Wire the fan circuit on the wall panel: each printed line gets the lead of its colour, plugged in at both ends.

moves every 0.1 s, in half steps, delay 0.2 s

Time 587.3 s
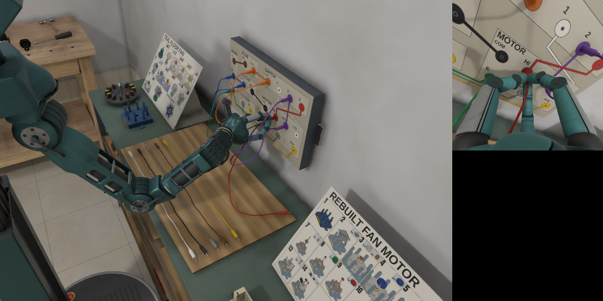C539 R532661485587500549549491413002t500491651i507504650m492505650e437697435

R496504498m506497498
R496502498t500505498i493496497m507496497
R496500498i492495496m508496496
Rt500507497i490495495m509495495
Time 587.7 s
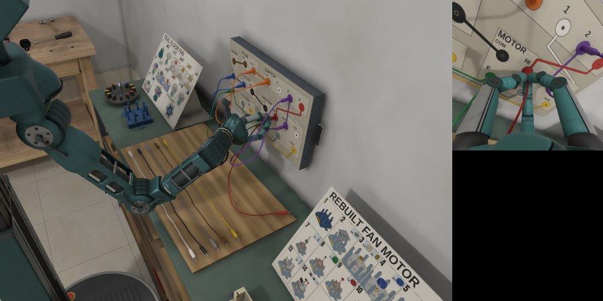C539 R532662485587500549548490413003t500490651i508505651m491505651e436698434

Rt500508496i489494493m510494494
Rt500509496i488493493m511494493
Rt500509495i487493492m512493492
Rt500510495i486492491m513492492
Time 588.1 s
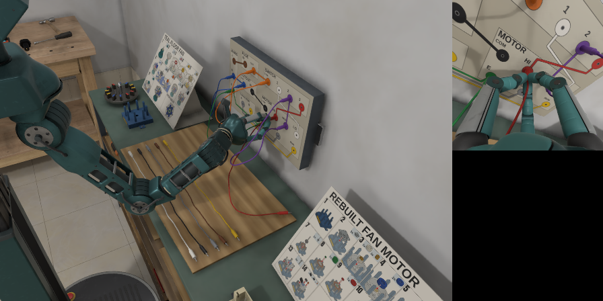C539 R532662485587500549548491413002t500491651i507504652m492505651e436698434

hold
Rt500506496i491495493m509495494
Rt500498499i500500498m500500498
Rt500493501i506504501m494503501
Rt500493501i507504501m493504501
Ri507504502m494504502
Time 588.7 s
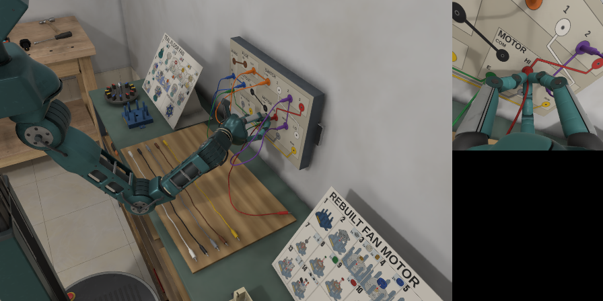C539 R532662485587500549548491413004t500489651i508505651m491505651e436698434

Ri503502501m497502501
R499500498
R496500498
R488500494
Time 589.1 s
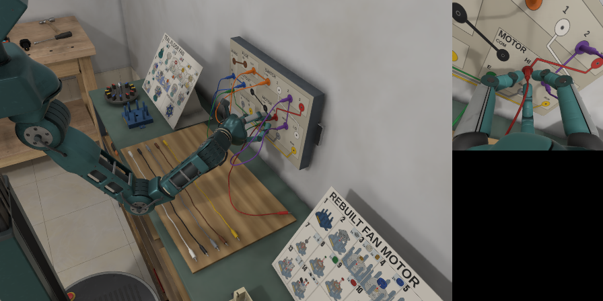C539 R531662485587500549548491413018t500483652i515509653m485509652e436698434

R480500488
R468500480
R456500474
R444500468
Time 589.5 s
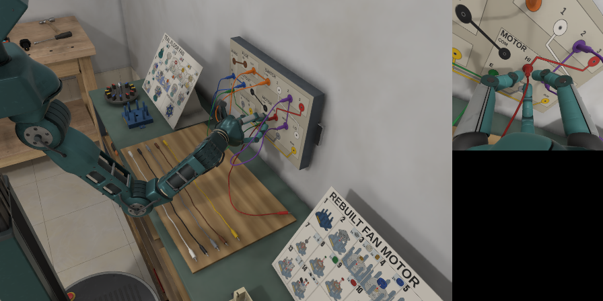C539 R528662483587500549548490413018t500483652i515509653m485509652e434699433

R436500462
R426500457
R421500453
R420500452
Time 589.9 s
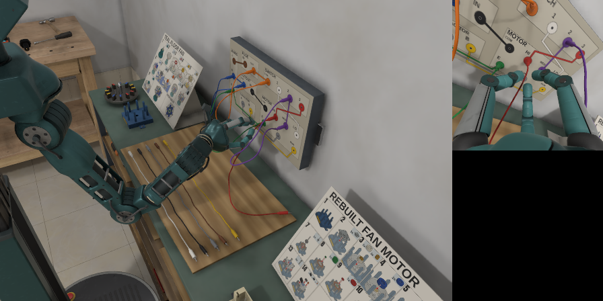C539 R516662476587500549548491413018t500483652i515509653m485509652e426704430

R422504460501500502500
R431518497499496514500
R441536538496490527500
R451544557495488532500
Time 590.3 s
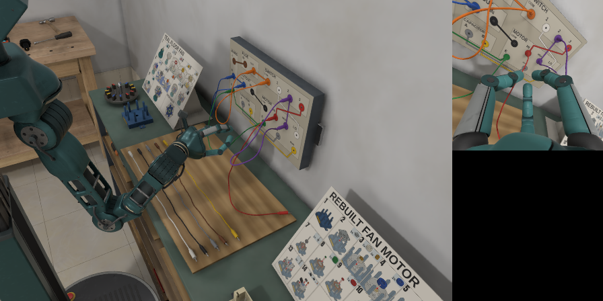C539 R498663468587501549549492413018t500483652i515509653m485509652e414709427

R457548558492488535500
R460548553491488536500
R462544549491488536500
R461542547491490536500
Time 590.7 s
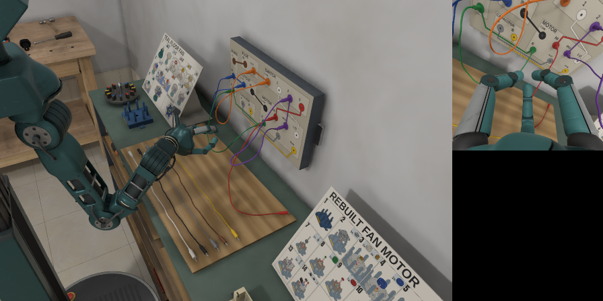C539 R488673480580523555556501417018t500483652i515509653m485509652e410710429

R460542546489490534500
R458540544486490534500
R457538545485492535500
R457536545484492534500
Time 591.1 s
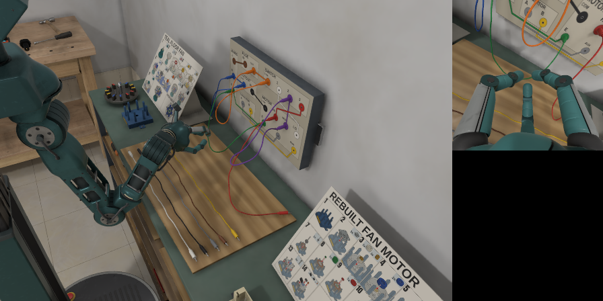C539 R480683490567546558561510421018t500483652i515509653m485509652e411710433

R457534545482494532500
R457532545481494534500
R457532548480496532500
R457532548478496530500
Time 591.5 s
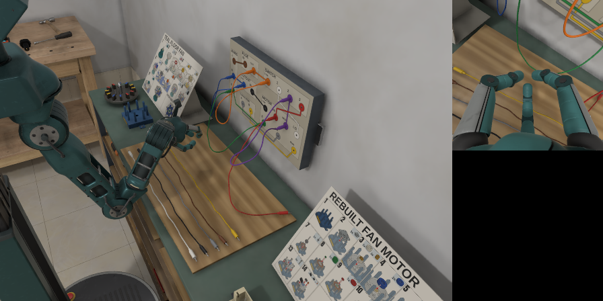C539 R470691499551567554561516422018t500483652i515509653m485509652e415708438

R455530549477496532500
R456528551476498530500
R455530552474500529500
R453532553475500526500
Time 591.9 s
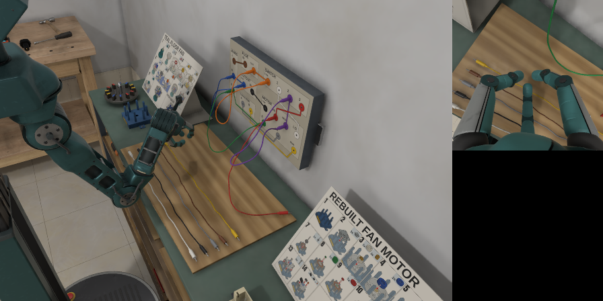C539 R461698510531585543559518421018t500483652i515509653m485509652e419705447

R453532553473500524500
R453534556469502522500
R453534556471502521500
R458534552473504517500
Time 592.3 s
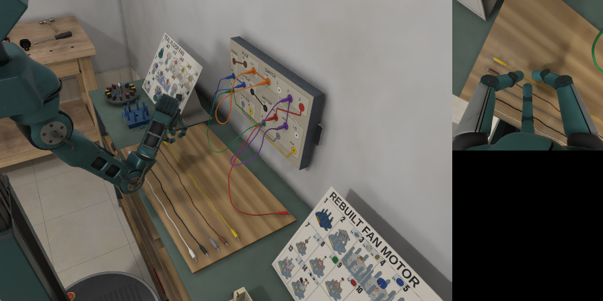C539 R451705521514596525555513418018t500483652i515509653m485509652e421701458

R464534545477504513500
R472532533482502509500
R482528522488502507500
R492516512
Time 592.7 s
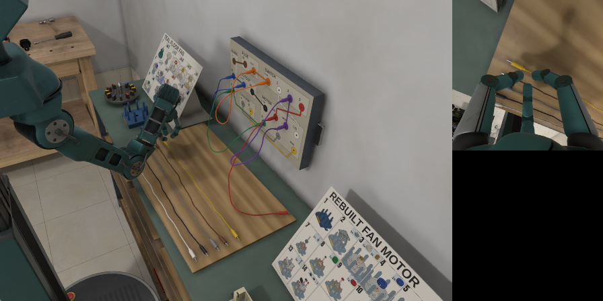C539 R442713531502600505552504415018t500483652i515509653m485509652e419695469

hold
hold
hold
Rt500484500i499499500m501499500
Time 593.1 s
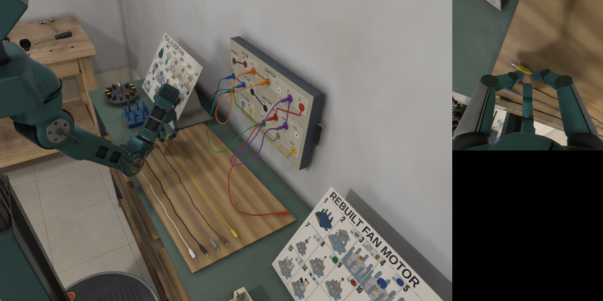C539 R441716533500600502552502414018t500483652i515509653m485509652e419694471

hold
Rt500483500
Rt500488500
hold
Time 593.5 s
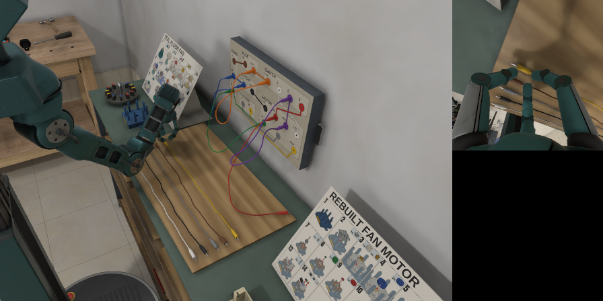C539 R441716533500600502552502414026t500469652i514508653m486508652e419694471

hold
hold
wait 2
R500508500
R499518498
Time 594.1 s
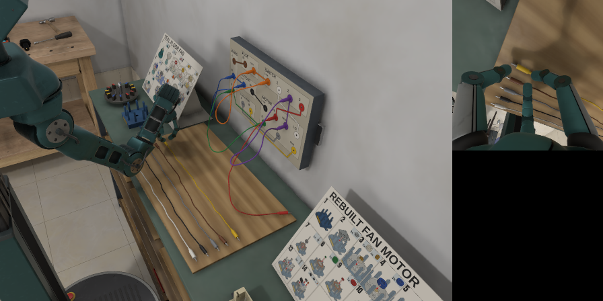C539 R441716533500600502552502414032t500460652i514508653m486508652e419694471

R499522498498498501500
R498522501
R498520501
R500520500
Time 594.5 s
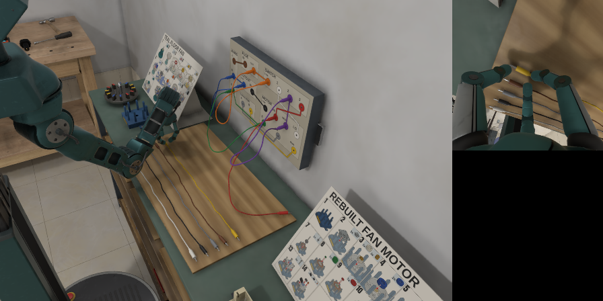C539 R440719533499600501552502415032t500460652i514508653m486508652e418695470

R500518500
R499514498
hold
R500504500
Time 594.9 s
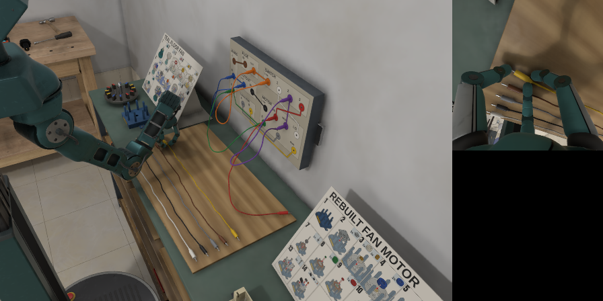C539 R440723533499600501552502415032t500459652i514508653m486508652e417696469

Rt500501500
hold
Rt500502500
hold
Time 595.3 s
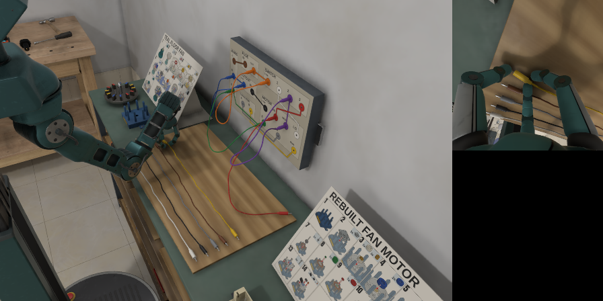C539 R440723533499600501552502415032t500459652i514508652m486508652e417697469

Ri493496500m508496500
Ri492495500m508495500
Rm507496500
Rt500499499m505497499
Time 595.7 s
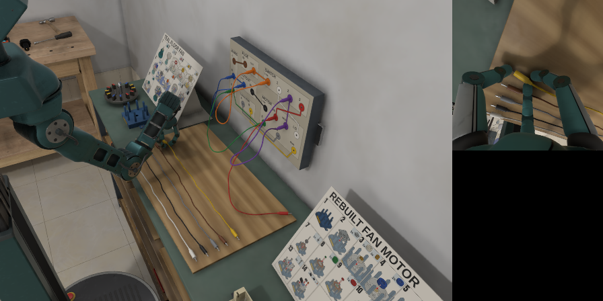C539 R441723533499600502552502415028t500461652i512507653m489506653e417697469

Ri497498499
R497506500t500498500i498499500m503498499
Rt500499501m501499501
Ri501500501m500499501
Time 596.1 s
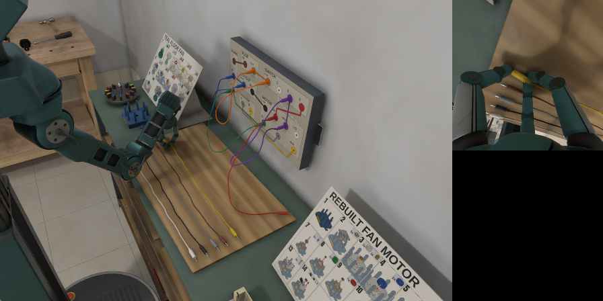C539 R441723533500600501552501415022t500460652i509505653m493504653e417697469

Ri497498499m503499499
Rt500501500
Rt500502500
Rt500503499
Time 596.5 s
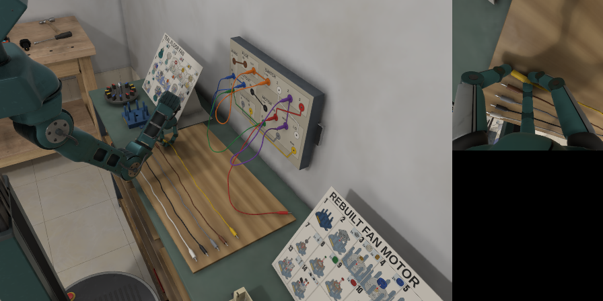C539 R441723533500600502552502415022t500459653i508505654m494503654e417697469

Ri498499499
R497504500501500502500
R499502498512500508500i499499500m501499500
R502500499523500515500t500498501
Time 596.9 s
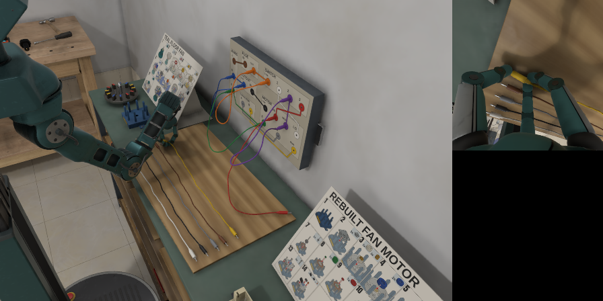C539 R441723533499600502552502415019t500461652i507504653m495503653e417697469

R502500499519500513500t500497501
hold
Rt500499500
hold
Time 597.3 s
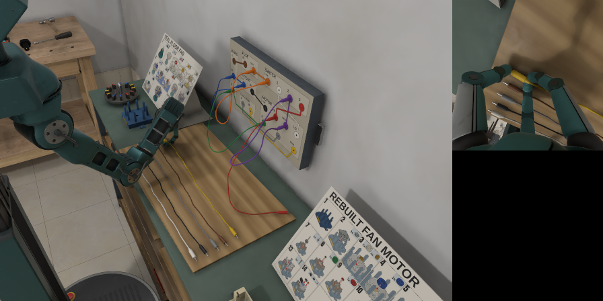C539 R440723533492599513552515416021t500459653i507504654m494503654e418699465

Rt500501500m502499500
R500500500501500502500t500503500i497498499m501499499
R502498499513500510500t500505500
R503498497525500515500t500501500i498499499m503499499
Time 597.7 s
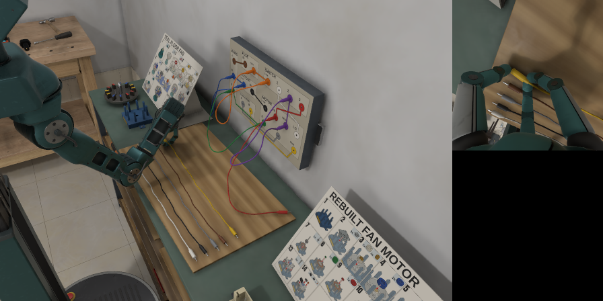C539 R440723533492599513552515416019t500459653i506504653m495503654e418699465

R502496496532500520500t500504499i493496496m508495496
R502496496533500522500t500508498i488493492m514492492
R502496496532500520500t500511497i484491489m517490489
R502498499532500520500t500510497i483490489m515491489
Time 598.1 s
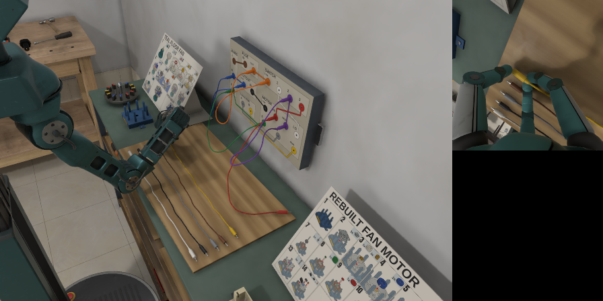C539 R440722533481593530549536420018t500461653i506504654m495503654e418701459

R502498499532500520500t500507498
R502500499532500523500t500497502i498499499m501500499
R502498499532500520500t500499503
R502500499532500520500
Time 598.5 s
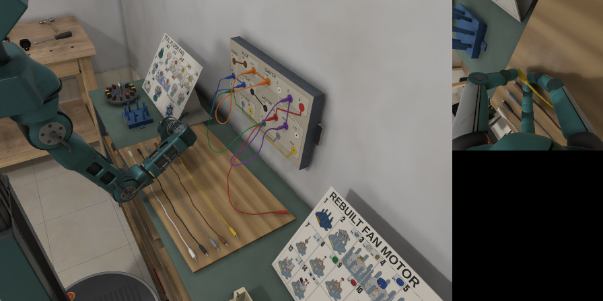C539 R440721533468580551542560432010t500473649i506504654m495503653e417704452

R502500499532500520500t500503501
R500502500529500520500t500505500
R499502498519500513500t500505500
Rt500505500
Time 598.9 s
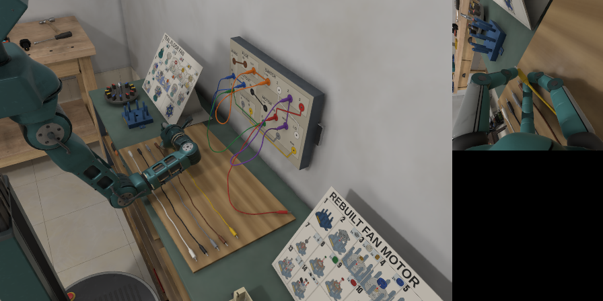C539 R440720533458560568532580449012t500472652i507504654m494504654e416706447

R500498500t500505500
Rt500505500
Rt500503500
Rt500504498i492495495m508495495
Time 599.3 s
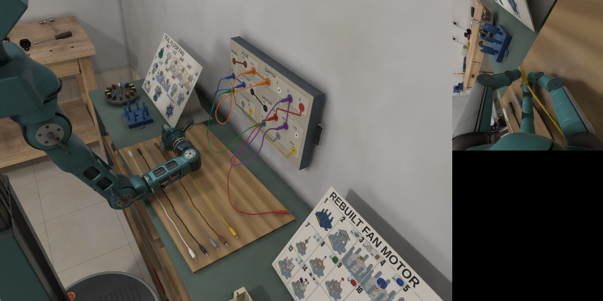C539 R440720533456554571528584454008t500478653i507504654m494504654e416706447

Rt500507496i486492492m514492492
Rt500510495i483490489m517490489
R499492498
R495484497
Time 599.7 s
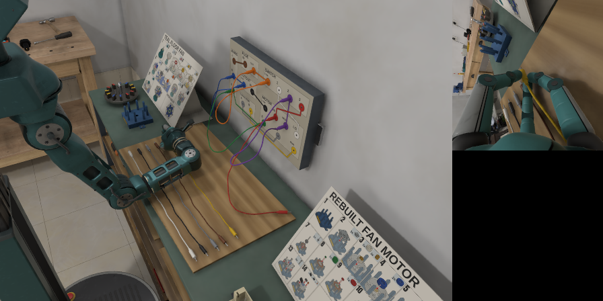C539 R440720533456555571529584453006t500480652i507504654m495503653e416706447

R491474495
R491468495
R495478497
hold
